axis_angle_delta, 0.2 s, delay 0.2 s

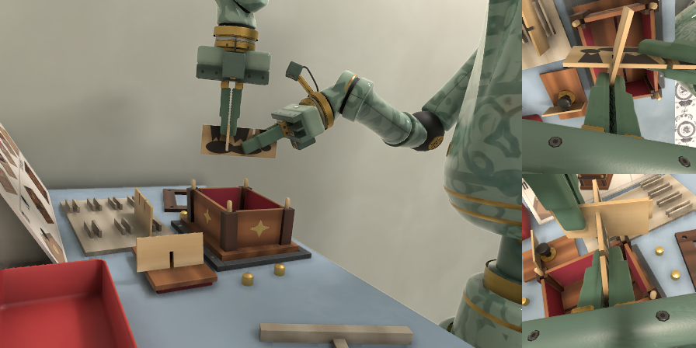R 449 179 156, 60 64 -48, 73 -69 0, 3. L 461 225 186, 1 0 -100, -82 -57 0, 3. Base. Camera 100 756 231, 48 -86 -18, -86 -50 9

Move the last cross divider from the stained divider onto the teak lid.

right position: 0.0 0.0 -0.2; rotation: -0.75 0.66 0.01 0.4; gripper: 0.0
left position: 0.0 0.0 3.4; rotation: -0.65 -0.75 -0.08 0.1; gripper: 0.0
base: 0.0 0.0 0.0
